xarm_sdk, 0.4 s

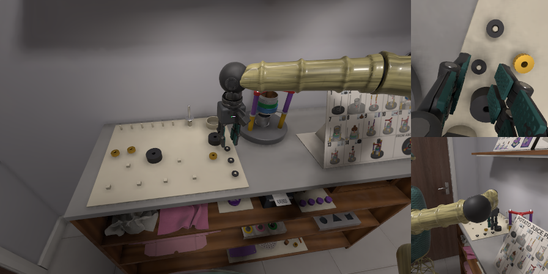R 644 -112 68, 0 0 -100, -18 98 0, 35. Base. Head -3 41. Camera 134 -5 526, 75 -4 -66, -5 -100 0
arm.set_servo_cartesian([643.5, -112.1, 68.4, 180.0, -0.1, -169.9])
arm.set_gripper_position(262)
base.move(0.0, 0.0, 0.0)
head.move(-2.8, 41.2)

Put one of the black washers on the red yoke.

arm.set_servo_cartesian([642.8, -112.6, 57.6, 180.0, -0.2, -169.9])
